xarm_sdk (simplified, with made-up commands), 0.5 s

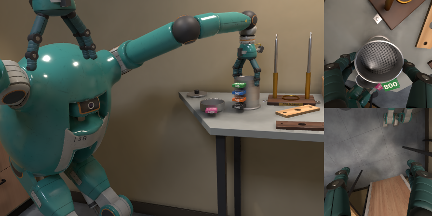R 402 -250 315, 0 0 -100, 0 100 0, 126, tips 0 -75 146, 12 74 147, -12 74 147. L 503 529 111, -1 1 -100, 87 -49 -1, 95, tips 0 59 146, 12 -53 147, -12 -54 147. Base. Camera 969 -656 382, -58 76 -28, 80 59 -8
right.set_servo_cartesian([402.2, -250.0, 315.2, 180.0, 0.0, 180.0])
right.set_gripper_position(850)
right.move_thumb(0.0, -74.9, 145.6)
right.move_index(11.5, 73.6, 146.7)
right.move_middle(-11.5, 73.6, 146.7)
left.set_servo_cartesian([502.8, 529.0, 111.0, -179.3, -0.2, 60.4])
left.set_gripper_position(643)
left.move_thumb(0.0, 59.2, 145.6)
left.move_index(11.5, -52.9, 146.9)
left.move_middle(-11.5, -53.7, 147.1)
base.move(0.0, 0.0, 0.0)

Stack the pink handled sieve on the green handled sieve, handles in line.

right.set_servo_cartesian([402.3, -249.9, 315.3, 180.0, 0.0, 180.0])
left.set_servo_cartesian([500.3, 526.4, 127.8, -179.5, -0.2, 61.4])
left.set_gripper_position(850)
left.move_thumb(0.0, 75.5, 145.7)
left.move_index(11.5, -70.1, 146.8)
left.move_middle(-11.5, -72.9, 147.2)
